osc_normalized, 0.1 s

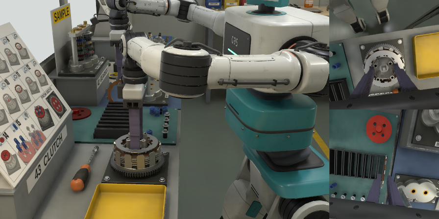R 430 -398 145, -1 -3 -100, -20 -98 4, 17. L 414 28 85, 0 0 -100, 21 98 0, 58. Base. Camera 484 970 549, -14 -92 -37, -99 15 0

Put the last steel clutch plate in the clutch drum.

[0.000, -0.003, -0.046, 0.000, 0.000, 0.000, 0.73, 0.000, 0.000, -0.017, 0.000, 0.000, 0.000, 0.05, 0.000, 0.000, 0.000]
